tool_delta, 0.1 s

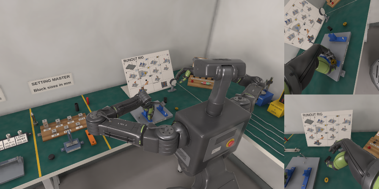R 267 679 1168, -62 77 -17, -26 1 97, 32, tips 15 23 124, 24 70 126, 6 70 125, -10 40 66, -21 39 60. L 69 823 953, 0 100 -4, -28 -4 -96, 16, tips 16 -29 124, 24 -60 126, 6 -60 125, -10 -43 56, -22 -42 51. Base. Camera 882, 1 57 82, 100 -2 0

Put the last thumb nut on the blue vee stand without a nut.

R500500500500500500499t500500500i499500500m500500500r500500499l499500500 L501501501500500500485t502485495i498508498m500507497r500500500l500500500 B500500500
